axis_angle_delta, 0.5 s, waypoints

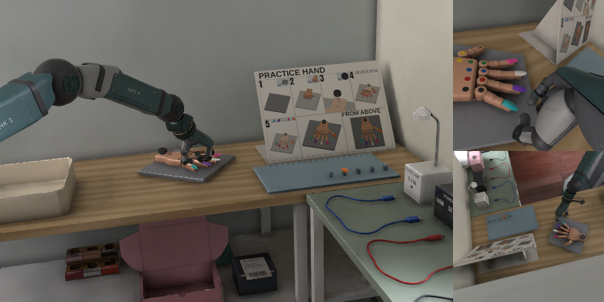R 606 549 46, -18 26 -95, 94 32 -9, 9, tips 18 30 106, 18 64 108, 6 43 74. Base. Camera 449 -939 591, 16 93 -32, 98 -19 -6

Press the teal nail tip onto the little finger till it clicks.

position: -0.2 0.3 -0.2; rotation: -0.19 -0.59 0.78 7.8; gripper: 0.9; thumb: 0.0 -0.1 0.1; index: 0.0 0.0 0.1; middle: 0.0 0.0 0.0
base: 0.0 0.0 0.0
